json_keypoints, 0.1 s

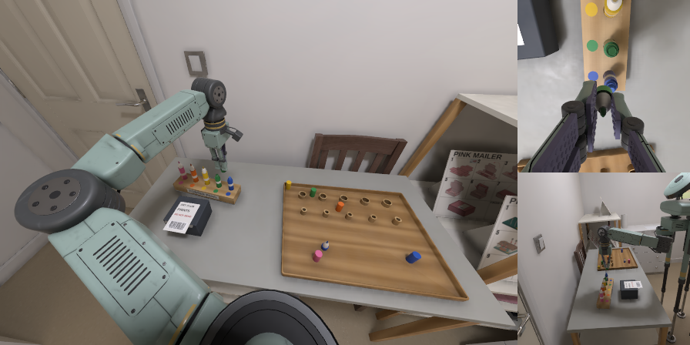R 705 204 183, 0 -1 -100, 99 -16 0, 14. Base. Camera 239 11 581, 73 10 -67, 13 -99 0
{"arm": {"points": [704.9, 205.3, 302.8, 687.9, 207.1, 182.9, 721.3, 201.7, 182.8]}, "base": [0.0, 0.0, 0.000]}

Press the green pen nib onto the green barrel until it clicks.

{"arm": {"points": [717.8, 236.7, 301.5, 704.0, 239.1, 181.5, 732.1, 234.6, 181.5]}}
